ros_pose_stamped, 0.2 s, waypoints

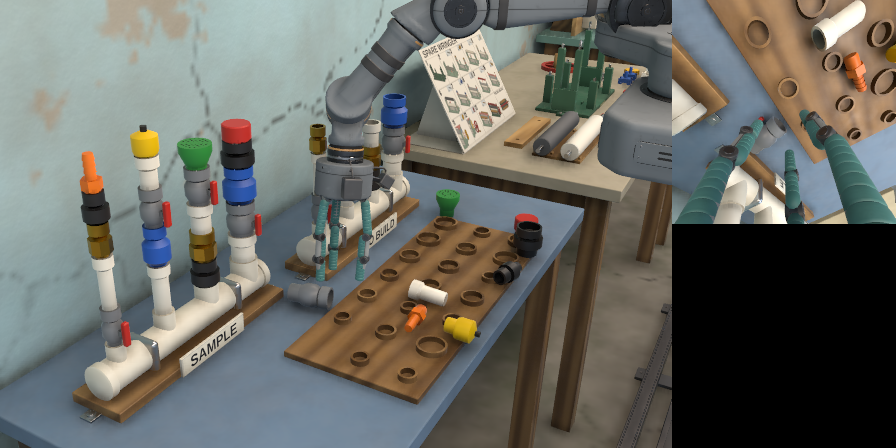R 560 206 838, -5 20 -98, -98 -22 0, 67. Base. Camera -55 1245 1504, 46 -78 -43, -86 -51 0
pose: {position: {x: 0.5602, y: 0.2064, z: 0.8378}, orientation: {x: -0.777, y: 0.621, z: 0.081, w: 0.062}}
gripper: {position: 0.0666}
base: {forward: 0.0000, left: 0.0000, turn_left: 0.000}

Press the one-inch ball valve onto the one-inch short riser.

pose: {position: {x: 0.5594, y: 0.2070, z: 0.8316}, orientation: {x: -0.778, y: 0.620, z: 0.080, w: 0.063}}
base: {forward: 0.0000, left: -0.0007, turn_left: 0.000}
